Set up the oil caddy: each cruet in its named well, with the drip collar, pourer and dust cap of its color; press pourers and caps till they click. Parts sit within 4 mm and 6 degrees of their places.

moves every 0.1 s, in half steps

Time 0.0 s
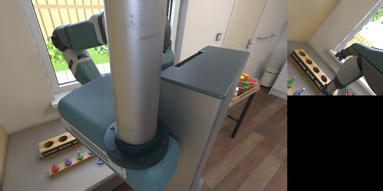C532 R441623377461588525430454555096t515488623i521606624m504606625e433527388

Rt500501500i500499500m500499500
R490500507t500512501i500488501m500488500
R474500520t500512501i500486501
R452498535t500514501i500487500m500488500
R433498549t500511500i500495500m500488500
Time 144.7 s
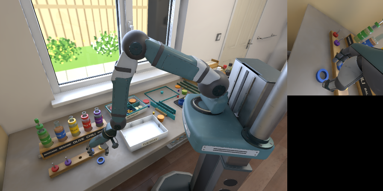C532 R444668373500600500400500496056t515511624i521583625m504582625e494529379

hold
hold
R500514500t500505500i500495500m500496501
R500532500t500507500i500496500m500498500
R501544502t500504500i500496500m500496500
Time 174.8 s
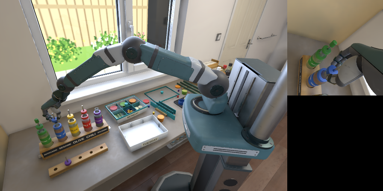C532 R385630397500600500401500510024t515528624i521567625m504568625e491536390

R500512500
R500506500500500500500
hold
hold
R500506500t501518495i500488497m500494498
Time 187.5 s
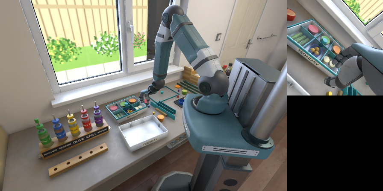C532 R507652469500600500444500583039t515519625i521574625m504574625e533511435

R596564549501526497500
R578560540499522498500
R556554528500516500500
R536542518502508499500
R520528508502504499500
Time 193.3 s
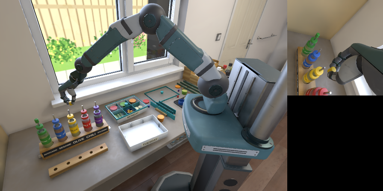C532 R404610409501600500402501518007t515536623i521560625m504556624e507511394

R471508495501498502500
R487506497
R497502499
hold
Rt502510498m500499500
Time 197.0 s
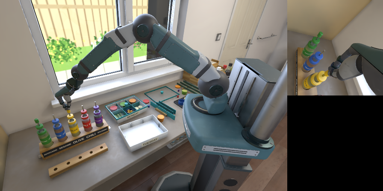C532 R399618408500600500402500517000t515540625i521550625m504552625e501518394

R500520500
R502526499
R502530499t501510497i499497498m500496499
hold
hold
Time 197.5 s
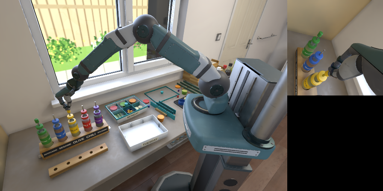C532 R399619408499600500402499517000t515540625i521549625m504552626e501519394

R497494499i500499499
R505482502t501504498i500503499m500501499
R525466519500504500500t501492500i501512502m500511500
R553452539500508500500t501484500i500517500m500515500
R577462560500514500500t500484501i500516500m500515501
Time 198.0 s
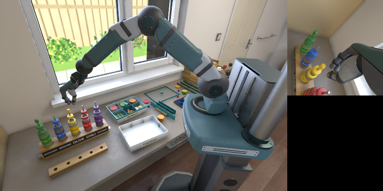C532 R407611414500600500402500521016t515531624i521563626m504563625e506512395

R594486576500516500500m500509500
R599504583500518500500
R602510584500520500500
R604514584499522498500
R604520584499522498500
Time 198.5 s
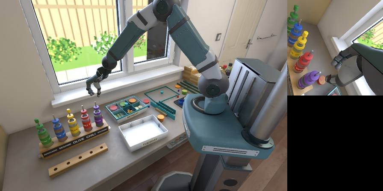C532 R433613436499600500408500539029t515525625i521569626m504569625e520501402

R603524585499522498500
R603526585502524499500
R601526586502524499500
R603528585501524497500
R603528585499526498500
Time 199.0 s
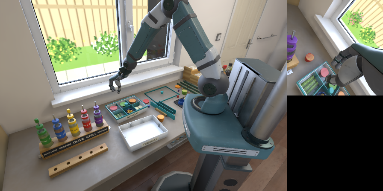C532 R459620458500600500419500559029t515525625i521569626m504569625e528498411

R604528584500528500500
R604528584502528499500
R604530584502526499500
R604530584502528499500
R603528585500528500500
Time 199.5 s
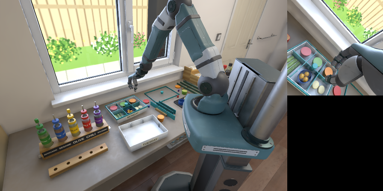C532 R485627481499600500437499578029t515525625i521570626m504569625e536500423

R604528584499528498500
R604530584499528498500
R604528584502526499500
R606528584502526499500
R607528585502526499500
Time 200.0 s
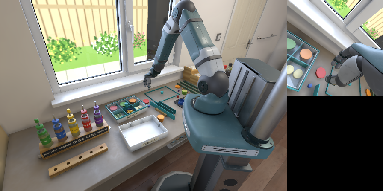C532 R512635503500600500459500591029t515525625i521570626m504569625e545506436

R604530584502526499500
R604530584502524499500
R606528584500524500500
R606528584500524500500
R605528582502522499500
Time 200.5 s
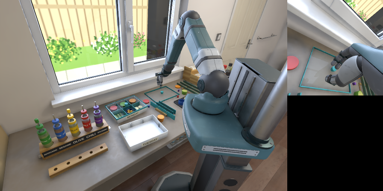C532 R538643526500600499481501598029t515525625i521570626m504569625e556516449

R605528582502520499500
R605528582502520499500
R605528582502518499500
R603528581502518499500
R603528581502518499500
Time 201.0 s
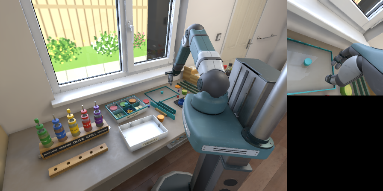C532 R565651548500600500499500600029t515525625i521570626m504569625e569531460

R603530581500516500500
R599534578502514499500
R595540574502514499500
R573548557502510499500
R548550539502506499500
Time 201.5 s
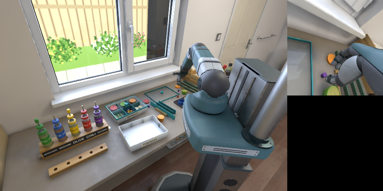C532 R587662567500600499511501599029t515525625i521570626m504569625e580556466

R527542522
R510530511502502499500
R504516503
hold
hold
hold
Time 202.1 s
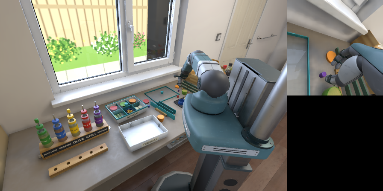C532 R590667569500600500512500599029t515525625i521570626m504569625e581567467

R498514501t500505499i500498499
R498532501t501509499i500495499m500498500
R500546500t500503500i500499500m500499500
R500550500t500504499i500498500m500499500
R500540500t500497500m500497500
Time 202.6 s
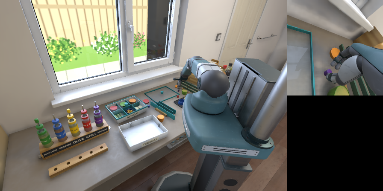C532 R590676569500600499512500599022t515531624i521567625m504568625e581577466

R500524500t500502500m500499500
R500510500t500505499i500497499m500498499
Rt500498500i500500501m500499500
Ri500500501
Rt500495501
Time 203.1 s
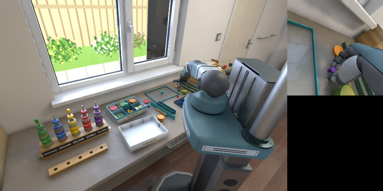C532 R590679569500600500512500599020t515530624i521565626m504566625e581581465

Rt500503501i500494500m500496501
Rm500495500
Rt500505500i500493500m500495500
Rt500502499i500498499m500499499
Rt500506498i500495498m500498499
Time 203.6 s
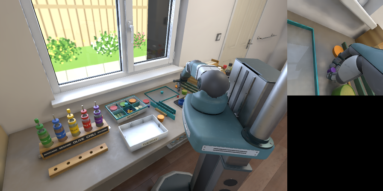C532 R590679569500600500512500599012t515532625i521559626m504561625e581581465

Rt501511496i500493497m500497498
R499498498t501513496i500491497m500496499
R499486498i499491497
R500470500t503511497
R496448497
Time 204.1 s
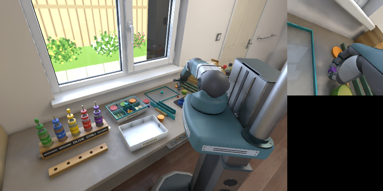C532 R590676569500600500512500599008t514536623i521559625m504559624e581577466

R489428492500500500500
R471410477500496500500
R448404459500494500500
R428422440500490500500
R413444427498486501500
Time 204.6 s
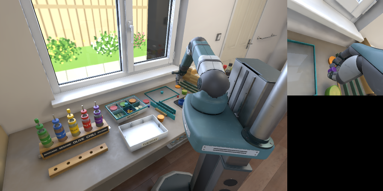C532 R580654561500600501507499600008t514536624i521559625m504558624e577545464

R403460421497484499500
R400470420498484501500
R397472419498484501500
R397472419498482501500
R397474419497480499500
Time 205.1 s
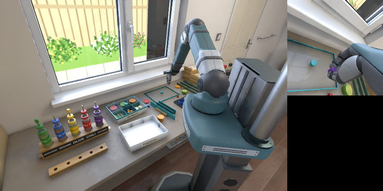C532 R555645538500600501492499600008t514536624i521559625m504558624e565523455

R396474420497480499500
R395472418498480501500t504510497m500497498
R395472418498478501500
R395474418498476501500
R395474418498476501500
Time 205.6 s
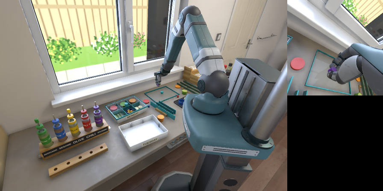C532 R529637516500600501472499596008t515535624i521559625m504557623e553510444

R395472418498476501500
R395472418498474501500
R392472417498472501500
R395474418498472501500
R395474418498472501500
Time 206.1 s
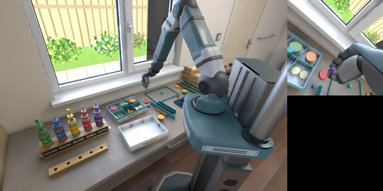C532 R503630493500600501450500587008t516535624i521559625m504557623e543502430

R394472416498472501500
R393472415498472501500
R391472416498472501500
R391472416500470500500
R393472415500470500500
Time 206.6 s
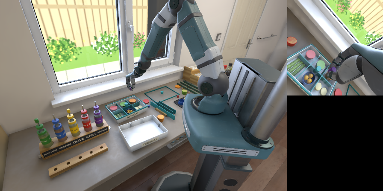C532 R477622471500600500429500570008t516535624i521559625m504557623e536497417

R393472415498472501500
R393472415498474501500
R393474415499474503500
R394474412501474502500
R395476414500474500500
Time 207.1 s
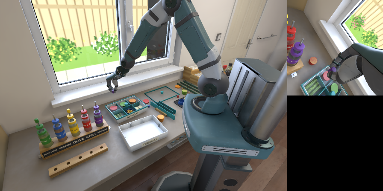C532 R451615448500600500414500551008t516535624i521559625m504557623e528496407

R399478418500476500500
R413484429498480501500
R433490442498486501500
R453496459498490501500t501510497
R471500474501494502500
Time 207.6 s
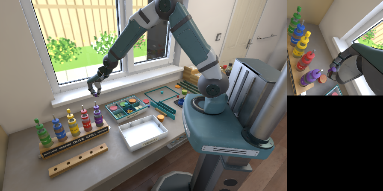C532 R432611431500600500407500536008t515535624i521559625m504557623e521499401

R487502487
R495500494
R499500498500500500500
hold
R500502500
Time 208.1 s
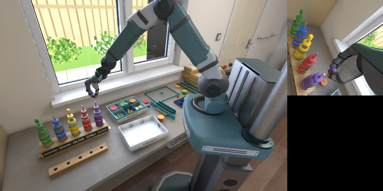C532 R430611430500600500406500534008t515535624i521559625m504557623e520500401

R499512498
R500522496
R500526496
R501526497
R500526500500500500500
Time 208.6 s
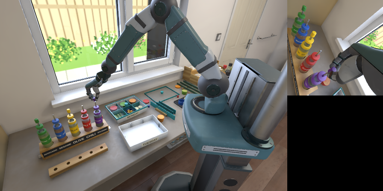C532 R430617429500600500406500534008t515535624i521559625m504557623e518502401

R500526500
R500522500
R500518500
R500512500
hold
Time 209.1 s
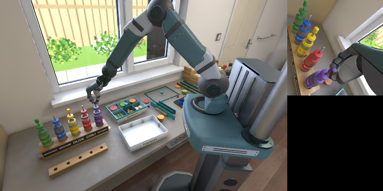C532 R430622429500600500406500534008t514535624i521559625m504557623e515505402

Rt503510497
hold
R500500500t503507498i500493498m501499500
Rt501503499i500498499m500499500
R500498500t500499500i500501500m500501500
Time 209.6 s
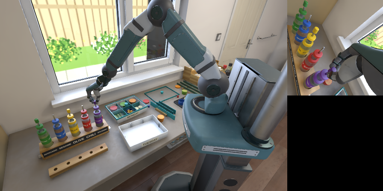C532 R430622429500600500406500534009t515534624i521559625m504558624e515505402

Rt499497500i500503500m499503500
R500494500t500497500i500503500m500504500
R498482501t500498500
R497472504t500498500i500502500
R497478504i500502500m500502501
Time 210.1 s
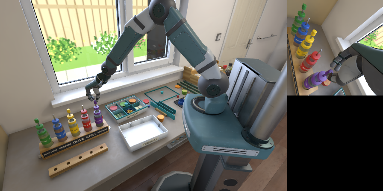C532 R430618429500600500406500534016t515531624i521563625m504562624e517503402

hold
Rt500499500m500502501
hold
Rt501504501i500495500m500496501
hold
Ri500495500m500495500
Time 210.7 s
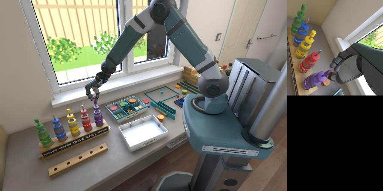C532 R429617429500600500406500534012t515533625i521560625m504560626e517503402

Rt500506500i500495500m500494500
Rt500506500i500495500m500494500
Rt500506500i500494500m500494500
R500502500t500506500i500494500m500495500
R500508500t500504499i500497499m500498499
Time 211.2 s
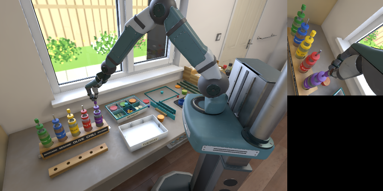C532 R429618429500600500406500534000t515541625i521553626m504552626e517503402

R500512500t500508497i499495498m501496498
R502516499i499495498
R502520499
R499524498
R499528498t500508498
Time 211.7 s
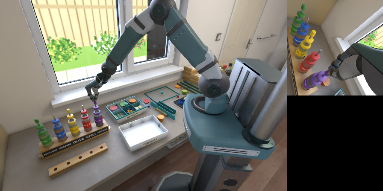C532 R429618429499600500406499534000t515541624i521551625m504553626e516504402

hold
Rt501510497
hold
hold
R501530497
